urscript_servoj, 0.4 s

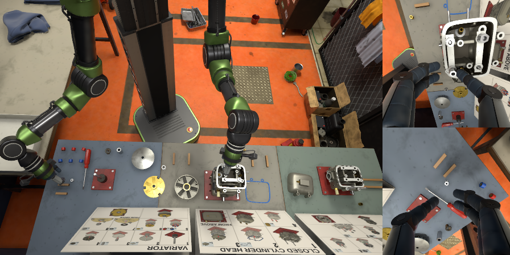R joints 67 11 82 40 -90 95, 324 -619 130, 0 0 -100, -94 -33 0, 25, tips 0 -22 145, 12 20 147, -12 20 147. L joints -19 23 86 15 -72 157, 627 4 255, 0 1 -100, 75 -66 0, 29, tips 0 27 147, 12 -19 147, -12 -19 146. Torso joints 791. Base. Camera 740 -252 1080, -34 23 -91, 48 88 4
servoj([1.1776, 0.1971, 1.4313, 0.7002, -1.5764, 1.6517]) # right
rq_move(204) # right
set_thumb([0.000, -0.022, 0.145]) # right
set_index([0.012, 0.020, 0.147]) # right
set_middle([-0.012, 0.020, 0.147]) # right
servoj([-0.3309, 0.4064, 1.4968, 0.2587, -1.2528, 2.7467]) # left
rq_move(197) # left
set_thumb([0.000, 0.027, 0.147]) # left
set_index([0.012, -0.019, 0.147]) # left
set_middle([-0.012, -0.019, 0.146]) # left
set_torso([0.791])
set_base([0.000, 0.000, 0.0000])

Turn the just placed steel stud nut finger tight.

servoj([1.1776, 0.1953, 1.4344, 0.7002, -1.5771, 1.6523]) # right
rq_move(202) # right
set_thumb([0.000, -0.022, 0.146]) # right
set_index([0.012, 0.021, 0.147]) # right
set_middle([-0.012, 0.021, 0.147]) # right
servoj([-0.3431, 0.3808, 1.5339, 0.2515, -1.2619, 2.7607]) # left
rq_move(227) # left
set_thumb([0.000, 0.019, 0.145]) # left
set_index([0.012, -0.020, 0.146]) # left
set_base([0.000, 0.000, 0.0005])
